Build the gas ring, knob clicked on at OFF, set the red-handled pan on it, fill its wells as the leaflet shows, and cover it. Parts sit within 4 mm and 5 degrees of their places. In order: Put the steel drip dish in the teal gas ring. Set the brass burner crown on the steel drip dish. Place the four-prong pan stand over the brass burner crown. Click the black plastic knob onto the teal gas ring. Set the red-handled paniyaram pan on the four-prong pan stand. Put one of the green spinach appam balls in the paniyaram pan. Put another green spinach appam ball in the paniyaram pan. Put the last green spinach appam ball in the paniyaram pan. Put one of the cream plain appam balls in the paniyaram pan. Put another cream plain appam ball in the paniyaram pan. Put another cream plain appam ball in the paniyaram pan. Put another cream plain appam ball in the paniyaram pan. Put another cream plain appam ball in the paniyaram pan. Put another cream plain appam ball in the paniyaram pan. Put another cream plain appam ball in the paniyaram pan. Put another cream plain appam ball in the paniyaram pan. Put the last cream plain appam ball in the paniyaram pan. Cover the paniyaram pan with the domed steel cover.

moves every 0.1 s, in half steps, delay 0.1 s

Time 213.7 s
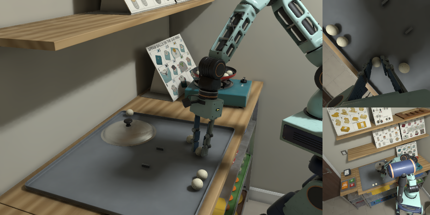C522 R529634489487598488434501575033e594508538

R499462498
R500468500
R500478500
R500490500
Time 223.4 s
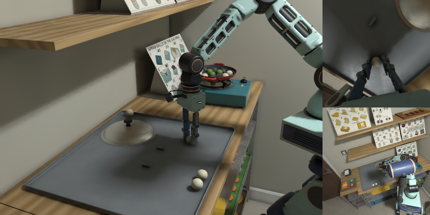C522 R522636512499600499448500585036e588517545

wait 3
R500500500500500500497
hold
R500498500
R500496500
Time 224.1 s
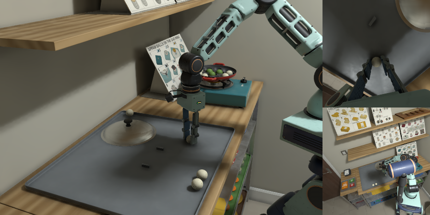C522 R522636512499600499448500585033e588516545

R500484500
R500470500
R502462499
R502462499e515490502
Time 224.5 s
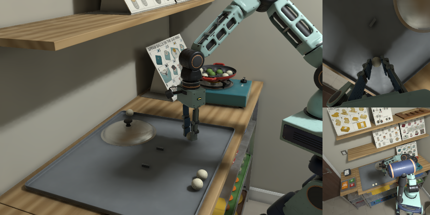C522 R523631512499600499448500585033e591514545

R500468500
R498478501
R500490500
hold
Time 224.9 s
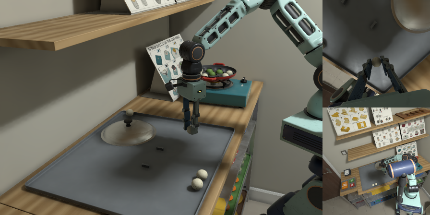C522 R523626512499600499448500585033e593512545

R500500500
hold
R500498504
R507490522500498500500
R514480545
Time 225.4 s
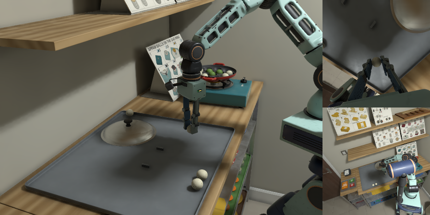C522 R523625514499600499448500585033e594512546

R524470572500496500500
R529466593
R532464598499494498500
R532464598499492498500
